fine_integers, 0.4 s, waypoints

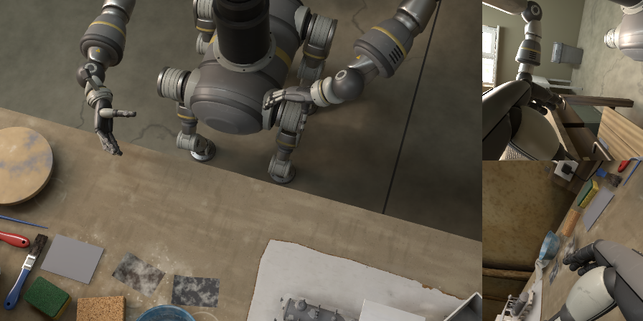R 569 -115 907, 22 96 17, 93 -16 -34, 81, tips 13 -10 103, 18 89 104, 3 90 105, -11 90 102, -24 88 86. L 384 242 858, 51 -29 -81, 34 93 -12, 81, tips 13 10 103, 18 -89 104, 3 -89 105, -11 -90 102, -24 -88 86. Camera 1255 509 2444, -41 -19 -89, -32 95 -6
56888,-11488,90717,-13261,-7178,-11930,8060,1252,-1034,10329,1775,8898,10428,330,8962,10528,-1055,8989,10218,-2366,8784,8576,38384,24217,85783,3887,25165,-2904,8060,1262,1029,10332,1773,-8900,10427,332,-8949,10526,-1055,-9014,10208,-2362,-8787,8575

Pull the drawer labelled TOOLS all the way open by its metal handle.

56884,-11483,90728,-13257,-7178,-11931,8060,1252,-1034,10330,1776,8898,10428,330,8961,10529,-1056,8989,10218,-2366,8784,8577,42481,21931,83990,-2823,24575,-5426,8060,1260,1028,10332,1776,-8898,10428,332,-8947,10526,-1057,-9014,10208,-2364,-8786,8575
